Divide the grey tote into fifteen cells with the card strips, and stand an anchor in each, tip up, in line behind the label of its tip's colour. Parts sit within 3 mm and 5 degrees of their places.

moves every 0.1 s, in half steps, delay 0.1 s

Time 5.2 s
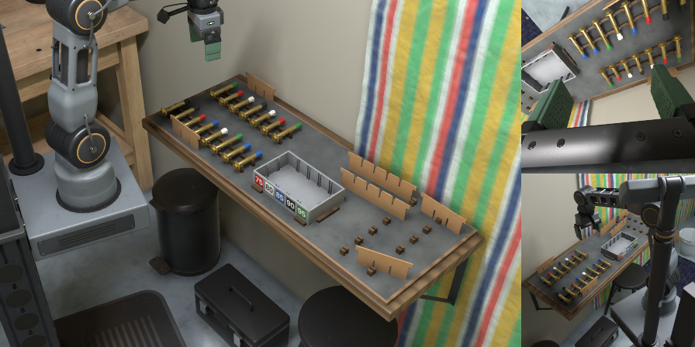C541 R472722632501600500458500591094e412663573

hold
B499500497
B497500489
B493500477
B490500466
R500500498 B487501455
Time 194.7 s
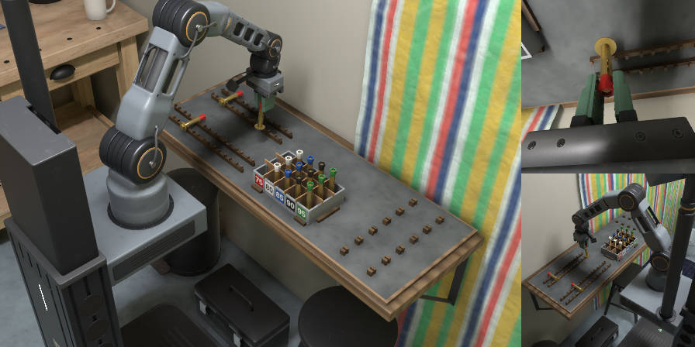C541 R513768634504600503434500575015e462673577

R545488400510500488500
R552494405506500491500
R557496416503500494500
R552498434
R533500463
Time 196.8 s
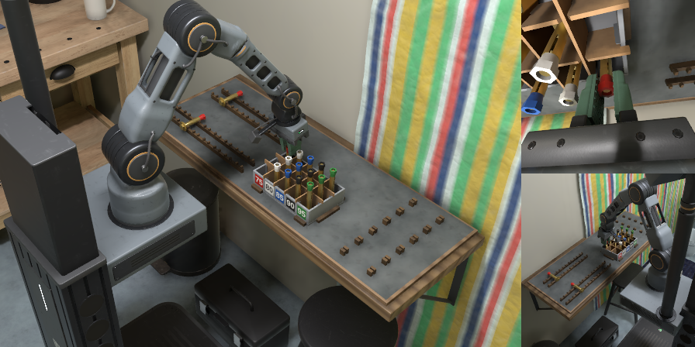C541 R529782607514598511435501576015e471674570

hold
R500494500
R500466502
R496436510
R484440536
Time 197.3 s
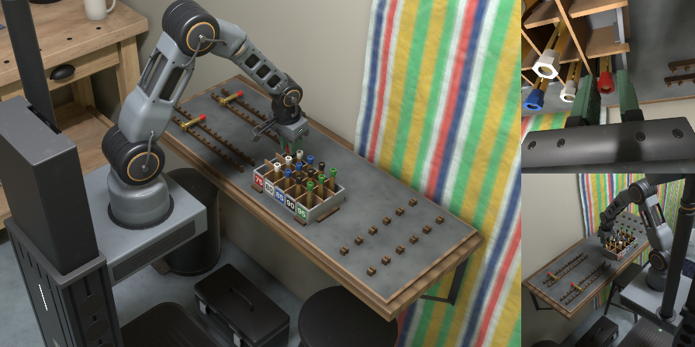C541 R529777607514598511435501576023e467671568

R473462566498500502500
R465488585497500504500
R463506589497500506500
R462514591495500505500
R462516593495500505503
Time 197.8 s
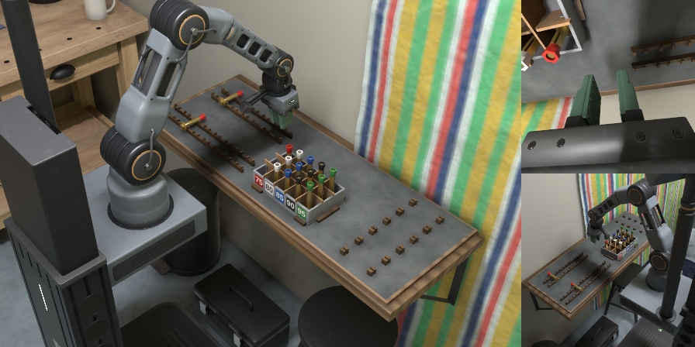C541 R521771624512599509435501576023e464672575

R460516593497500506500
R460514591497500504504
R460514591497498504500
R462514593497498506500
R462516591497500506500
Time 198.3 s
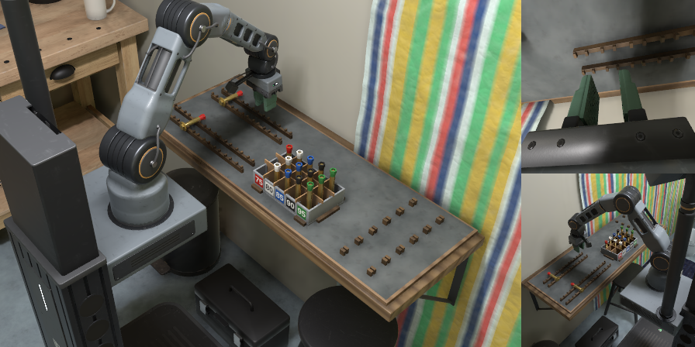C541 R511775649508600505434501575027e465680590

R462516591497500506503
R460514591497500506500
R460514593497500506500
R462516591497500504500
R463518587497500504500
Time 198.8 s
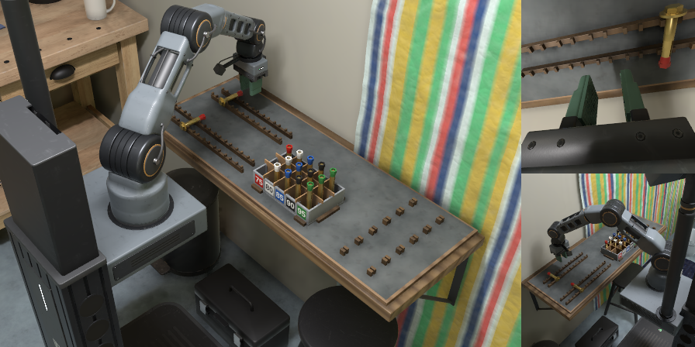C541 R499779677502600501434501575030e464698609

R466522580
R473522566
R485514538
hold
hold
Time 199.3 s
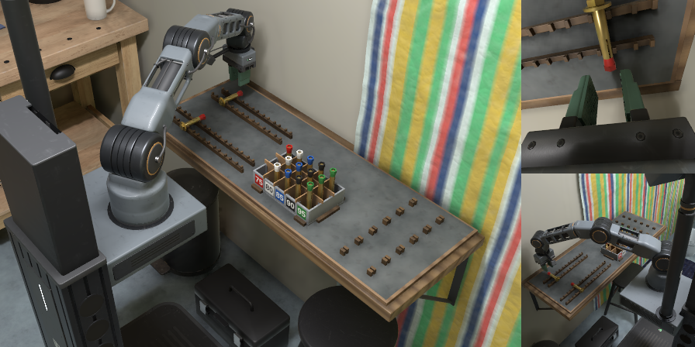C541 R492784694501600500434501575030e462713618

hold
R507530507500500500497
R512560512500500502496
R511574510
R506562503
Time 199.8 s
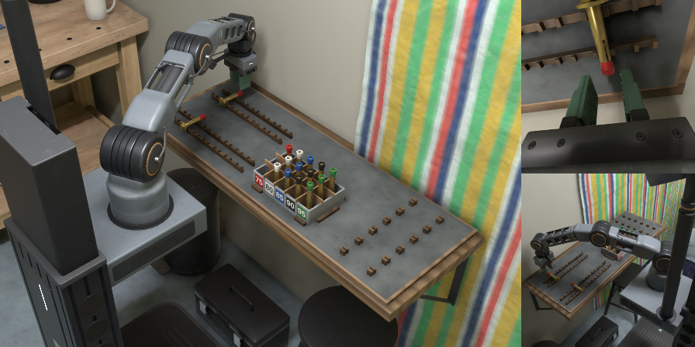C541 R493790695500600500434500575030e463719619

R502534500502500500497
R500512500
R500500500500500500497
hold
R500500500500500498497
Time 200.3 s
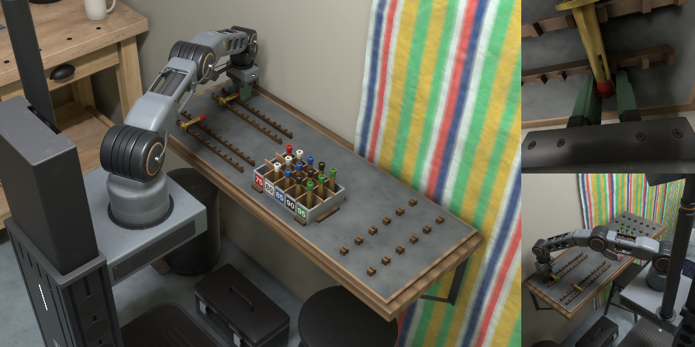C541 R494798696500600500434500575020e464725620

hold
R500500500500500500497
hold
hold
R500496500
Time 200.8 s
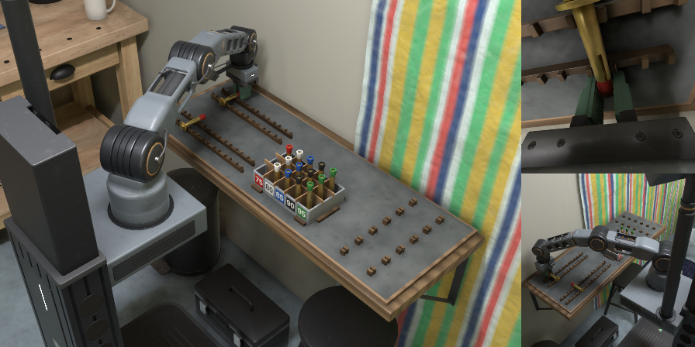C541 R494799696500600500434500575016e464725620

R498484498
R495468495
R481450483
R467442470
R452446459
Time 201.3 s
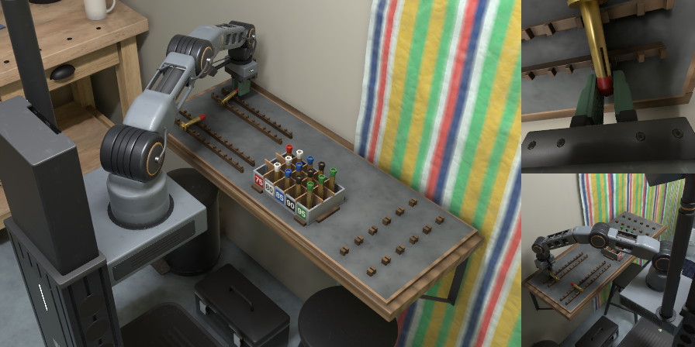C541 R491791693500600500434500575016e461712617

R447462455
R449480455
R456496460
R472504473
R486504486
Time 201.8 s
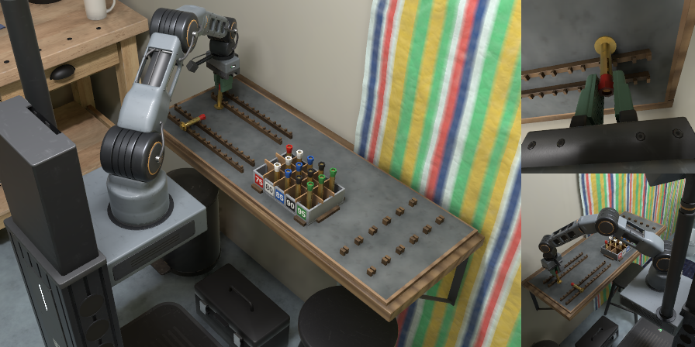C541 R478784682500600500434500575016e455695610

R495504495
hold
hold
R500462500500500500494
R503424494
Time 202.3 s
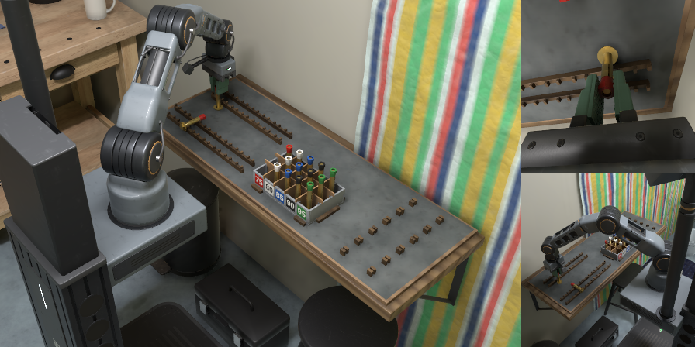C541 R477784681500600500434500575016e454694609

R515414470500500500494
R530432440
R543458416
R547482402
R549496399
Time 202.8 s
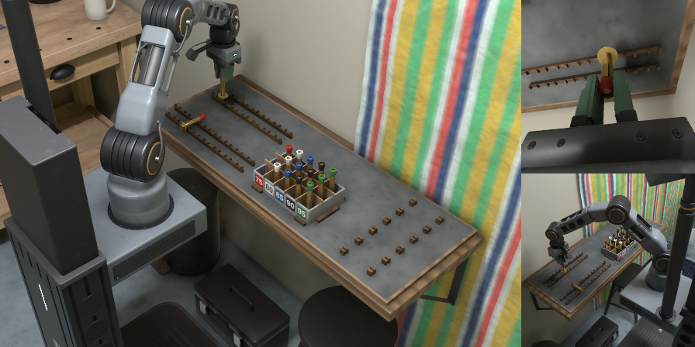C541 R484767666500600500434500575015e455680594

R549498399
R549498399498500500500
R549496399
R549498399
R549498399498500500500
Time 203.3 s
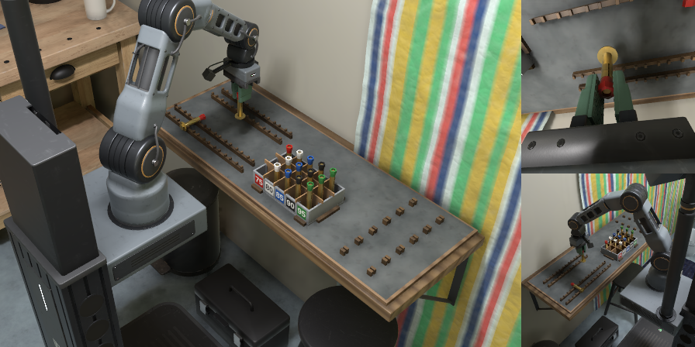C541 R496766641500600500434500575015e457672581

R550498397
R549498399
R555498402
R560498407498500502500
R561498417
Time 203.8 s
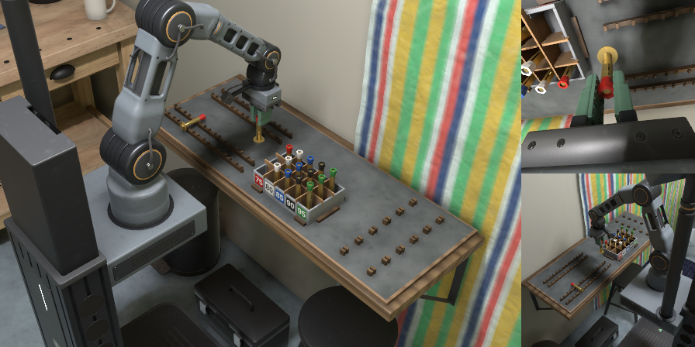C541 R510766614500600499434501575015e458668569

R554500434
R533500463
R512500488
hold
hold
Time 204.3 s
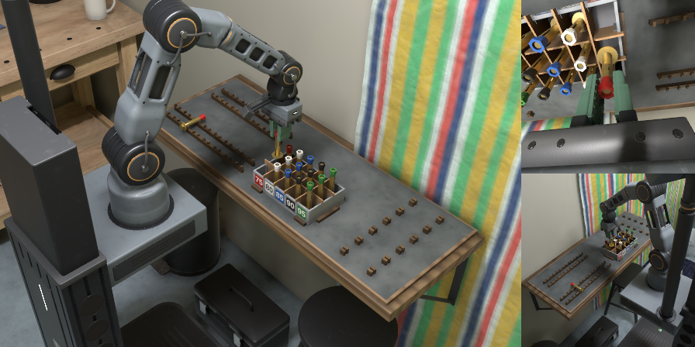C541 R520766599499600498434501575015e461668565

R502520500500500498500
R502544500
R502564500502500498500
R500568500
R498556500
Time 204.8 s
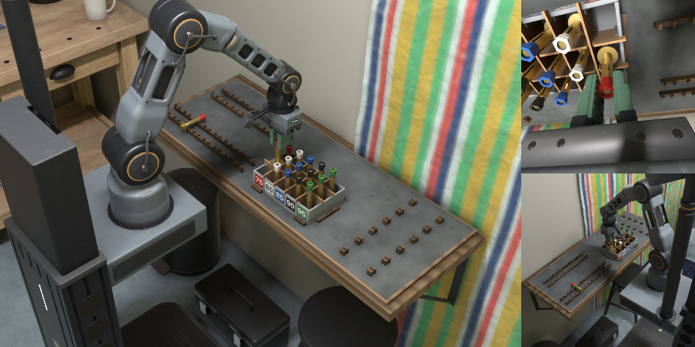C541 R521774600501600499434501575015e465670567

R500536500
R500516500
hold
hold
R500500500500500500510
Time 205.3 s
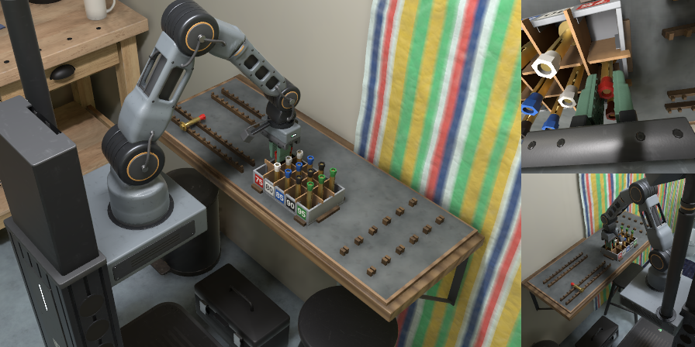C541 R521783600501600499434501575015e470673570

R500500500500500500508
hold
hold
hold
hold
R500480500
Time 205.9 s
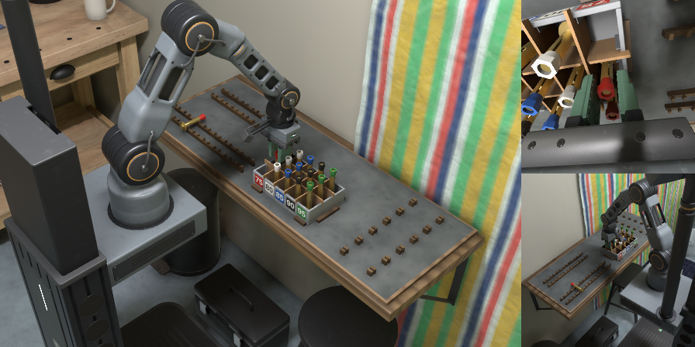C541 R520783600501600499434501575023e470673570

R500448502
R485436518
R462450542
R445474562
R437498571
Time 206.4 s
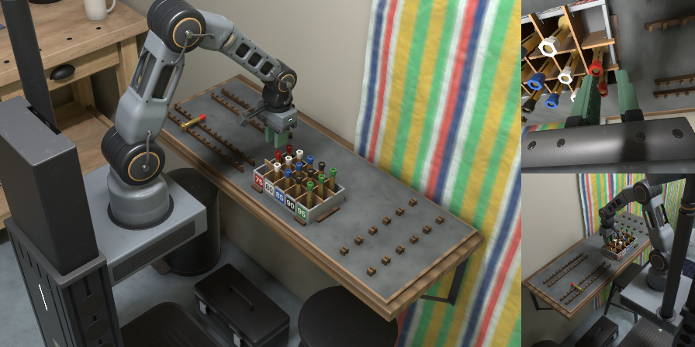C541 R517772604501600499434501575023e462669567

R432512576
R432518576
R432518576500500500504
R434516576
R432516576502500500506
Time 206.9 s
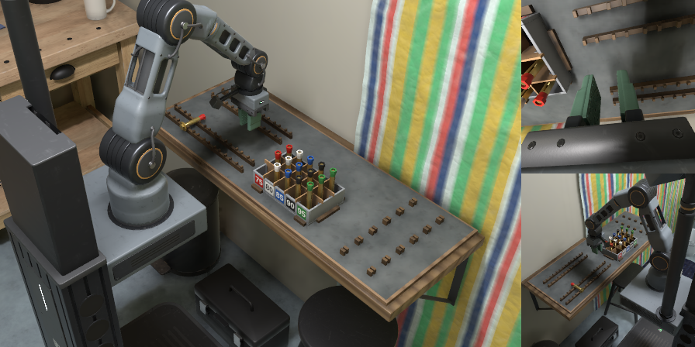C541 R497774626501600499434502575023e456671577

R432516576
R432516576
R434516576
R435518574
R435520574
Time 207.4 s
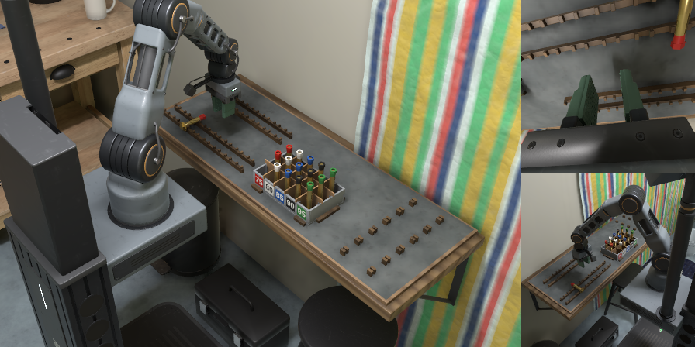C541 R479778647501600499434501575029e452675589

R437522571
R447522560
R462518542
R483510519
hold
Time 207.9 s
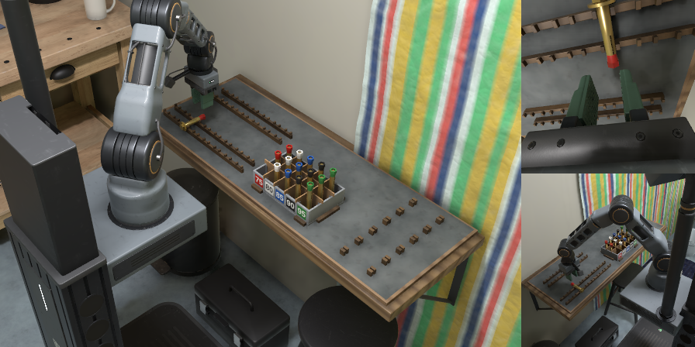C541 R465783662501600499434501575029e448681599

hold
hold
R507532505500500500497
R513562508500500502496
R511572508
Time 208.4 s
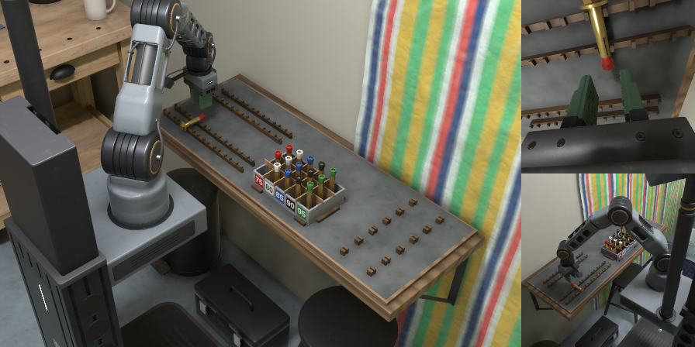C541 R466788663501600500434501575029e450685602

R506562503502500500500
R502536500
R500512500500500500497
R500500500500500500500
R500498498500500500497
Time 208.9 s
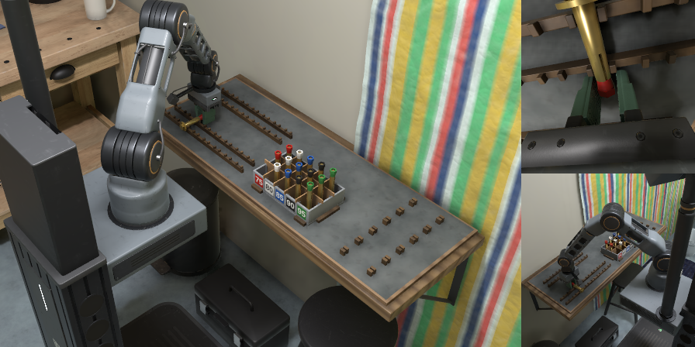C541 R467799664500600500434500575022e451690607

hold
R500500500500500500497
hold
R500500500500500500497
hold
